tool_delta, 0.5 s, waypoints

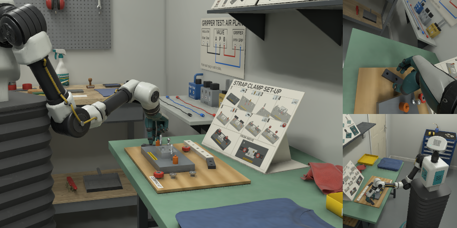R -68 434 1698, 0 100 0, 29 0 96, 38, tips 15 20 124, 24 74 126, 6 73 126, -10 40 66, -21 39 59. Base. Camera 481, 0 19 98, 100 0 0

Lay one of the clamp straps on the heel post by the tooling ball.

R501498517500500500488t500507500i499494500m500495499r500500500l499500500 B500500500
